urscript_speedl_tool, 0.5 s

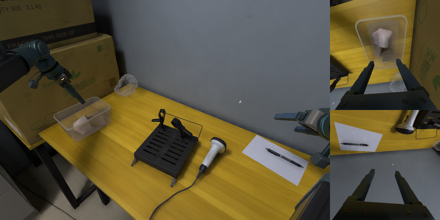R 373 354 403, 2 62 79, -85 -40 34, 60. L -379 431 654, 23 94 25, -74 1 67, 66. Camera 595, 0 60 80, 100 0 0

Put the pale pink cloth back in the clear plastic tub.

halt
